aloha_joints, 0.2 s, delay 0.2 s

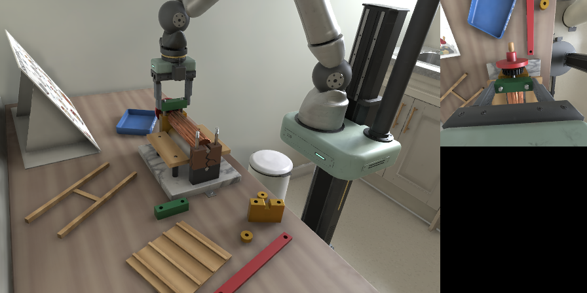R joints 36 25 27 105 -13 54 -93, 514 -128 155, 0 0 -100, -100 1 0, 75. Torso joints 499. Base. Camera 851 637 506, -48 -72 -50, -86 51 8
[0.635, 0.430, 0.466, 1.825, -0.232, 0.939, -1.632, 0.68, 0.499, 0.000, 0.000, 0.000]

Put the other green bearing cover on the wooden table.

[0.654, 0.356, 0.476, 1.767, -0.183, 1.060, -1.640, 0.59, 0.499, 0.000, 0.000, 0.000]
